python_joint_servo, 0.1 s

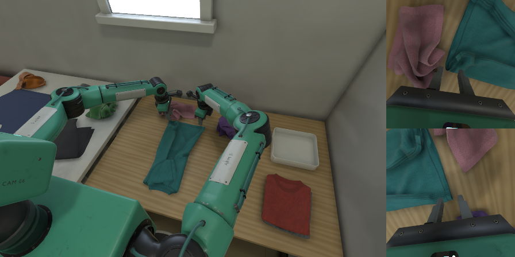R joints 87 16 -111 58 102 -63 -40, 755 -106 65, 6 12 -99, 98 -18 4, 33. L joints 82 16 -99 59 92 -68 -36, 744 75 67, 6 -13 -99, -98 -18 -4, 34. Torso joints 626. Base. Camera 59 -304 871, 60 22 -77, 28 -96 -5
right.servo_j([1.516, 0.281, -1.931, 1.009, 1.783, -1.099, -0.704])
right.gripper.move(0.033)
left.servo_j([1.427, 0.273, -1.733, 1.037, 1.600, -1.194, -0.633])
left.gripper.move(0.034)
torso.move(0.626)
base.move(0.000, 0.000, 0.000)

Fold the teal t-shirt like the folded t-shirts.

right.servo_j([1.559, 0.319, -1.941, 1.091, 1.816, -1.087, -0.580])
right.gripper.move(0.036)
left.servo_j([1.449, 0.320, -1.713, 1.118, 1.614, -1.200, -0.510])
torso.move(0.623)
